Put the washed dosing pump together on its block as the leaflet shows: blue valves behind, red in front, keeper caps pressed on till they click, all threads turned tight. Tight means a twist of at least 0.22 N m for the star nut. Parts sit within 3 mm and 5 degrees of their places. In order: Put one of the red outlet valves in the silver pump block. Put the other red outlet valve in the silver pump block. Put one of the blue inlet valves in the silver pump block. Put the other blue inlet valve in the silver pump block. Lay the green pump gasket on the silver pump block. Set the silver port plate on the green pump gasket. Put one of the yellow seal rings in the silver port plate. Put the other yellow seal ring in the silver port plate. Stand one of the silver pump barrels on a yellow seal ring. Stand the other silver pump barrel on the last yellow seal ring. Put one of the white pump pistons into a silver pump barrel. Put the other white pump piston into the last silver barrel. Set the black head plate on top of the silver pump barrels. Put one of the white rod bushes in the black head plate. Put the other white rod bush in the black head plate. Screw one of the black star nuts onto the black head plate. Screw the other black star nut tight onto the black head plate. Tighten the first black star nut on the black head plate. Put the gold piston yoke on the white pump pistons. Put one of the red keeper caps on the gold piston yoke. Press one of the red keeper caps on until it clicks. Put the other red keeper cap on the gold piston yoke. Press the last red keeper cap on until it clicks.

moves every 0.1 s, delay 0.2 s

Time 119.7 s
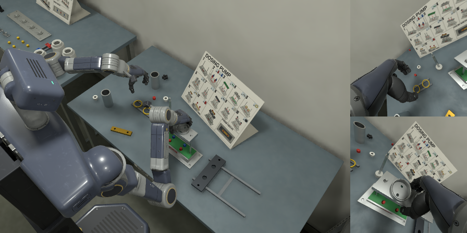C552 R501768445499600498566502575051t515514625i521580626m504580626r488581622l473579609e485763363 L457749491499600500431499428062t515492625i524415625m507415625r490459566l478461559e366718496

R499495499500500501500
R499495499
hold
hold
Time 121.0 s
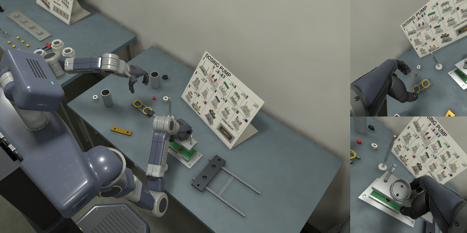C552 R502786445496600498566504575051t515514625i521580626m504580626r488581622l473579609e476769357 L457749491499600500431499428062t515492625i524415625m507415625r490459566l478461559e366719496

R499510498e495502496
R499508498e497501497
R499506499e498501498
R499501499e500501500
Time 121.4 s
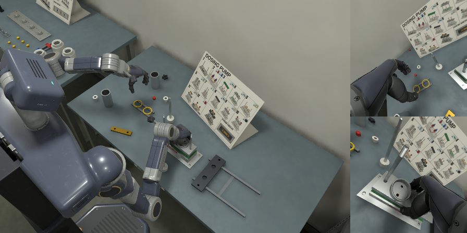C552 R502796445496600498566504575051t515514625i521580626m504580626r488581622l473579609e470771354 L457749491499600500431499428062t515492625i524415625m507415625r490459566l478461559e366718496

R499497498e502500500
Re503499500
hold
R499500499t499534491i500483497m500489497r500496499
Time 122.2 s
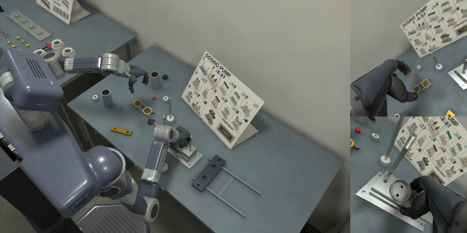C552 R502799445496600499566503575052t515513625i521580625m504580625r487580622l473579609e469772353 L457749491499600500431499428062t515492625i524415625m507415625r490459566l478461559e366718496

Rt500497499i500503500m500503500r500504500l500505500
Rt500490499i500510500m500510500r500510500l500510500
Rt500493500m500508500r500506500l500508500
Rt500497500i500504500m500503500r500502500
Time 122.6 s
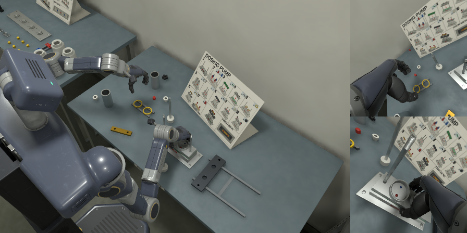C552 R502798445496600498566504575059t515510624i521584626m504584625r487584622l473583609e469771353 L457749491499600500431499428062t515492625i524415625m507415625r490459566l478461559e367718496

Rt500501500i500497500m500498500
Rt500502500
hold
hold
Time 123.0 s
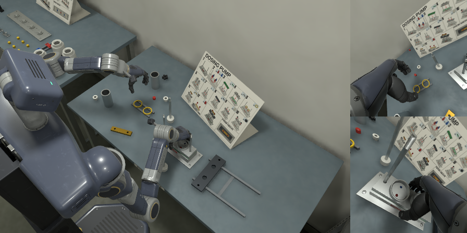C552 R502798445496600498566504575071t515504624i521590626m504590625r487590622l473591609e469771353 L457749491499600500431499428062t515492625i524415625m507415625r490459566l478461559e367719496

R500500499
hold
R500501499
hold
R499501499
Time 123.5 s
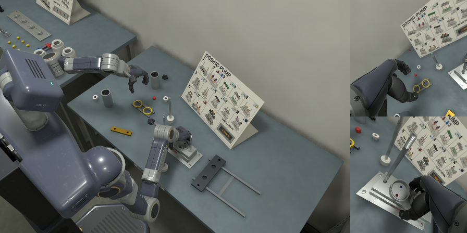C552 R502799445496600498566504575069t515505624i521588626m504589625r487589622l473591609e469771353 L457749491499600500431499428062t515492625i524415625m507415625r490459566l478461559e367718496

R499501499
hold
hold
hold
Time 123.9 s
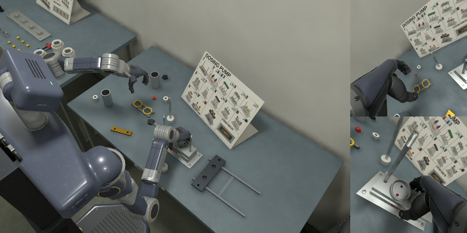C552 R502799445496600498566504575069t515505624i521588626m504589625r487589622l473591609e469772353 L457749491499600500431499428062t515492625i524415625m507415625r490459566l478461559e367718496

R500491499 L498507503
R500482499 L496516507
R499472499 L494528513
R500467500 L492538518e482520492
R508469504 L490545521e480521490
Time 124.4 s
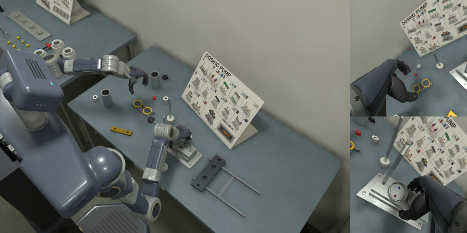C552 R502794445496600498566504575069t515505624i521588626m504589625r487589622l473591609e470771354 L456754493499600500431499428062t515492625i524415625m507415625r490459566l478461559e365721495

R518473508500501499500 L490548523e481522488
R531477514 L491549523501499499500e484521487
R541480519 L491548522e487520487
R547482519501500499500 L491545521e491518488
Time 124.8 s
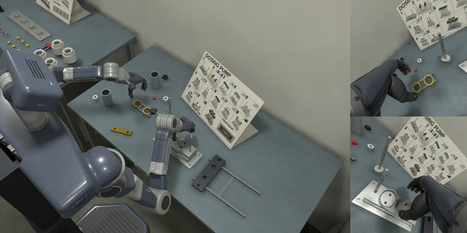C552 R507782448497600498567504574069t515505624i521588626m504589625r487589622l473591609e480767359 L453774503499600499431499427062t515492625i524415625m507415625r490459566l478461559e357730491

R549483515 L491541519e494515490
R551484507501501499500 L493530513e497510493
R552484498501501499500 L495518508e499506496
R551484488 L498508503
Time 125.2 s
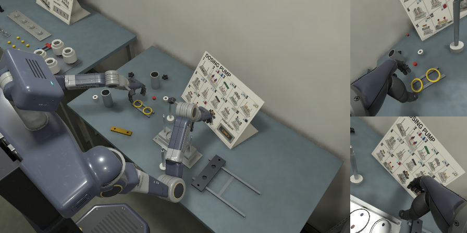C552 R528774455497600498567503574069t515505624i521588626m504589625r487589622l473591609e493757367 L449793512500600500432500427062t515492625i524415625m507415625r490459566l478461559e352737486

R548484481501501498500 L499502500
R545485478e516485492
R539487479
R529490484
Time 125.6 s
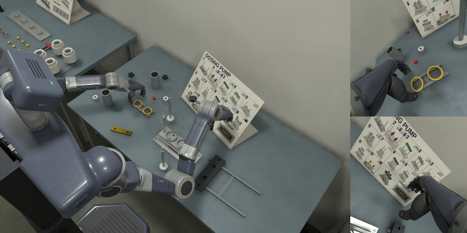C552 R550768450499600499568501573069t515505624i521588626m504589625r487589622l473591609e501749367 L448797514500600500432500427062t515492625i524415625m507415625r490459566l478461559e352739484

R518494490
R508497494
hold
R499499499
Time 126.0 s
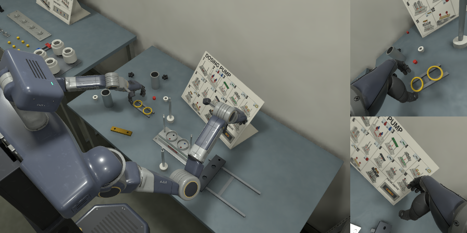C552 R561764444499600499568501573069t515505624i521588626m504589625r487589622l473591609e506744365 L448797514500600500432500427062t515492625i524415625m507415625r490459566l478461559e351739484

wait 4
R499500500
hold
hold
hold
Ri500501500
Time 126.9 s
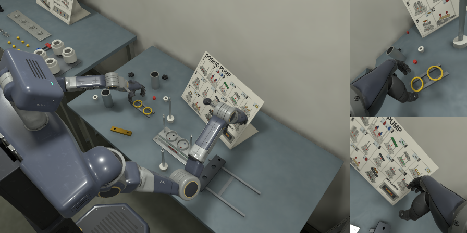C552 R561764444499600499568501573069t515505624i521588626m504589625r487589622l473591609e506744365 L448797514500600500432500427062t515492625i524415625m507415625r490459566l478461559e352739484

Rt500496500i501505500m500503500r500493499l500498501
Rt500490500i502509500m501508500r500471490l502480502
Rt500486499i503515499m502514500r502454466l506455490
Rt500487499i502510500m502514500r503462452l507451464
Ri501507499r502482462l503472451
Rl500494465
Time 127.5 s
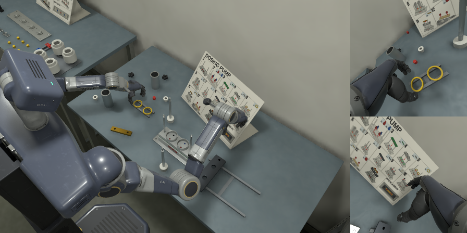C552 R561764444499600499568501573093t515493624i523602625m505600626r489548599l477555605e506744365 L448797514500600500432500427062t515492625i524415625m507415625r490459566l478461559e352739484

Rl500502487
Rr500500498l501500498
Rr500501496l501500498 L500502499
Rr500501496l500500499 L500507498
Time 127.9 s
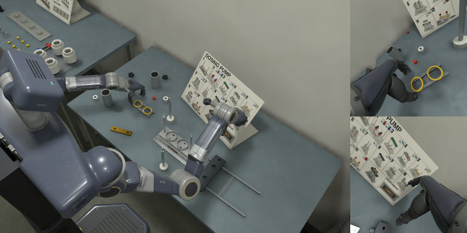C552 R561764444499600499568501573096t515488623i524604625m506606625r490539571l479538562e506744365 L448797514500600500432500427062t515492625i524415625m507415625r490459566l478461559e352739484

Rl500501499 L500514498
L500519499
Rr500500499l500501499 L499518499
L499514499
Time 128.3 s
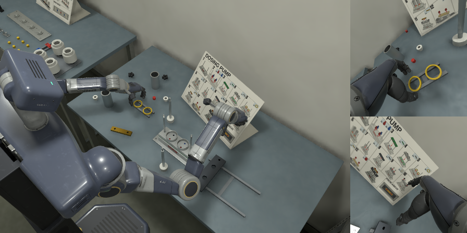C552 R561764444499600499568501573096t515488623i524604625m506606625r490540567l479538560e506744365 L449801514500600500432500427062t515492625i524415625m507415625r490459566l478461559e352741483

L499508499
L500503499
hold
hold
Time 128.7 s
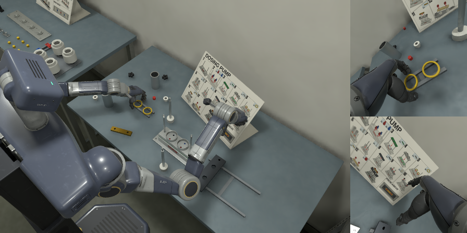C552 R561764444499600499568501573096t515488623i524604625m506606625r490540566l479539559e506744365 L449807514500600500432500427062t515492625i524415625m507415625r490459566l478461559e353744481

L499499499
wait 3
Lt500501500i500501500m500501500
Lt500497500i500505500m500505500
hold
Li500505500m500505500
Lt500497500i500505500m500505500
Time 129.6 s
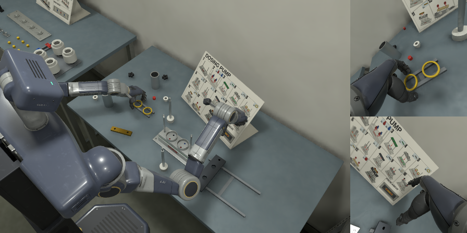C552 R561764444499600499568501573096t515488623i524604625m506606625r490540566l479539559e506744365 L449807514500600500432500427060t515492625i524416625m507416625r490459566l478461559e353744481

Lt500497500i500505500m500505500
Lt500496500i500505500m500505500
Lt500496500i500505500m500505500
Lt500500499i500505500m500505500
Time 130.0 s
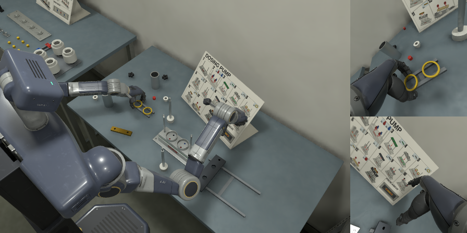C552 R561764444499600499568501573096t515488623i524604625m506606625r490540566l479539559e506744365 L449807514500600500432500427051t515488625i524422625m507422625r490459566l478461559e353744481

Lt500497499i500501499m500501499
Lt500491499i499502499m499502499r500500498l501500499
Lt500489499r500500497l501500497
Lt500490499i499504500m500504499
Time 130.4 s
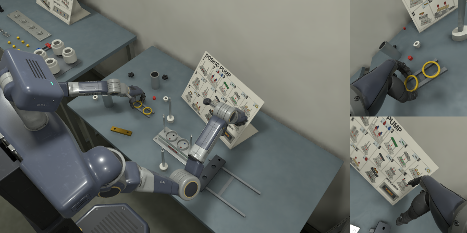C552 R561764444499600499568501573096t515488623i524604625m506606625r490540566l479539559e506744365 L449807514500600500432500427046t515488624i524427626m507427626r490459566l478461559e353744481

Li500505500m500505499r500500497l501500497
Lr500500497
Ll500500498
Lr500500497l500500498
